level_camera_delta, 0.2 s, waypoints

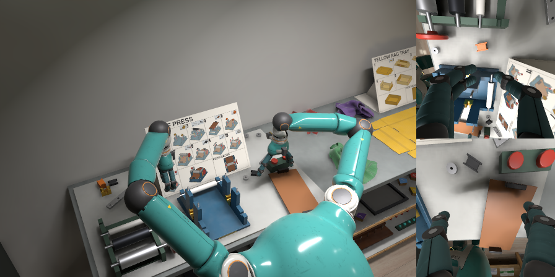R 270 1060 1129, 0 100 1, 90 0 44, 126, tips 0 -75 146, 12 74 147, -12 74 146. L -157 1004 984, 3 100 -6, -44 7 89, 32, tips 0 25 145, 12 -24 147, -12 -24 147. Base. Camera 1177, 0 63 78, 100 0 0

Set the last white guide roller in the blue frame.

R500500501t500501500i500499500m500500500 L410520440498500500499t500501500i500501500m500501500 B500500500
